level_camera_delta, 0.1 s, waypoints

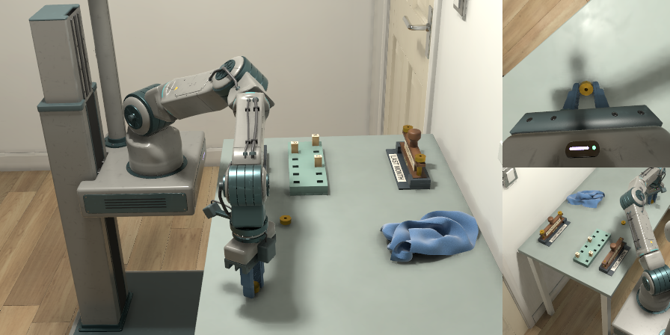R -29 802 1038, 1 100 2, 51 -3 86, 25. Camera 1594, -2 47 88, 100 4 0

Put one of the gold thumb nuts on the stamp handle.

R500485504500500500475
